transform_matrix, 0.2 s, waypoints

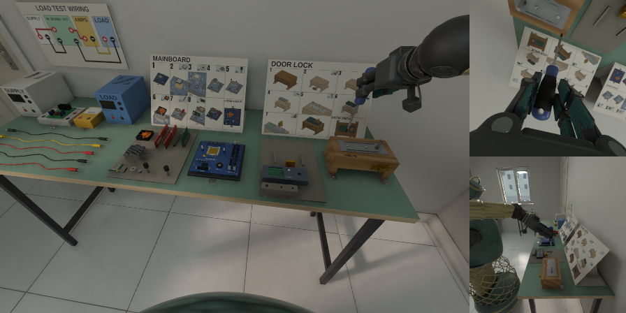R 716 -259 1103, 78 5 -62, -8 100 -2, 32. Camera 132 12 1343, 73 12 -68, 16 -99 0
matrix: -0.621 -0.081 0.780 0.716 -0.066 0.997 0.050 -0.259 -0.781 -0.020 -0.624 1.103; gripper: 0.032

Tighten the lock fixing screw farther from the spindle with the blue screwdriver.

matrix: -0.623 -0.043 0.781 0.707 -0.044 0.999 0.020 -0.284 -0.781 -0.022 -0.625 1.104; gripper: 0.000
